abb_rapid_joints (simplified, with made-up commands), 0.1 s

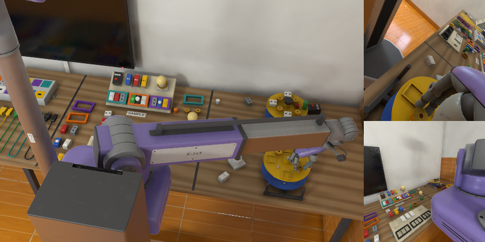R joints 63 79 286 13 -114 -157, 357 -563 115, -2 0 -100, -9 100 1, 17, tips 14 31 122, 23 63 123, 6 62 123, -8 29 64, -17 31 56. Torso joints 702. Base. Camera -623 -305 1312, 68 13 -72, 19 -98 0
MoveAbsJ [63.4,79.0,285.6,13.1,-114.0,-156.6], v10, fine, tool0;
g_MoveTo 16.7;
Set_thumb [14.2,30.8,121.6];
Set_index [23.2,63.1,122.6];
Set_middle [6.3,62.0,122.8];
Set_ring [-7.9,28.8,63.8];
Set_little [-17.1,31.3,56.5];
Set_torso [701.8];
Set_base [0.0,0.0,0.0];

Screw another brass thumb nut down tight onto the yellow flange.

MoveAbsJ [63.3,78.4,288.6,13.0,-113.9,-156.0], v150, fine, tool0;
g_MoveTo 1.9;
Set_thumb [15.1,42.8,117.6];
Set_index [22.3,56.3,120.9];
Set_middle [5.8,54.7,119.5];
Set_ring [-8.2,29.2,62.2];
Set_little [-16.1,30.9,57.9];
